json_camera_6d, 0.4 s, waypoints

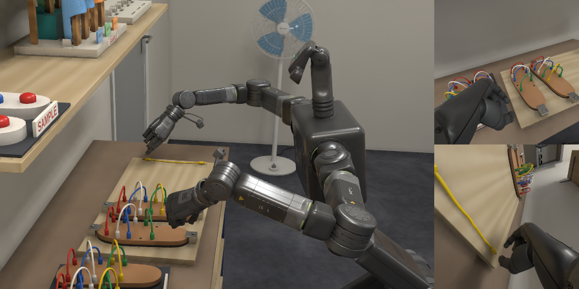R -245 20 2238, -62 69 36, -13 36 -92, 9, tips 15 30 124, 15 64 126, 6 43 74, -10 40 66, -21 39 60. L -84 191 1577, 2 65 76, 99 7 -8, 10, tips 15 -29 124, 16 -64 125, 6 -44 74, -10 -40 66, -21 -39 59. Base. Camera 911, 3 -93 -37
{"right": {"position": [-0.245, 0.020, 2.238], "rotation": [0.770, 0.623, 0.138, -0.126, 0.361, -0.924], "gripper": 0.009, "thumb": [0.015, 0.030, 0.124], "index": [0.015, 0.064, 0.126], "middle": [0.006, 0.043, 0.074], "ring": [-0.010, 0.040, 0.066], "little": [-0.021, 0.039, 0.060]}, "left": {"position": [-0.084, 0.191, 1.577], "rotation": [0.104, -0.758, 0.644, 0.994, 0.066, -0.082], "gripper": 0.010, "thumb": [0.015, -0.029, 0.124], "index": [0.016, -0.064, 0.125], "middle": [0.006, -0.044, 0.074], "ring": [-0.010, -0.040, 0.066], "little": [-0.021, -0.039, 0.059]}, "base": [0.000, 0.000, 0.000]}

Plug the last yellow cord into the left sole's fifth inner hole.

{"right": {"position": [-0.245, 0.025, 2.242], "rotation": [0.766, 0.625, 0.153, -0.112, 0.364, -0.925], "gripper": 0.009, "thumb": [0.015, 0.031, 0.124], "index": [0.015, 0.064, 0.126], "middle": [0.006, 0.043, 0.074], "ring": [-0.010, 0.040, 0.066], "little": [-0.021, 0.039, 0.060]}, "left": {"position": [-0.084, 0.191, 1.577], "rotation": [0.105, -0.757, 0.645, 0.994, 0.067, -0.084], "gripper": 0.010, "thumb": [0.014, -0.029, 0.124], "index": [0.015, -0.065, 0.125], "middle": [0.006, -0.043, 0.074], "ring": [-0.010, -0.041, 0.066], "little": [-0.021, -0.039, 0.059]}, "base": [0.000, 0.000, 0.000]}
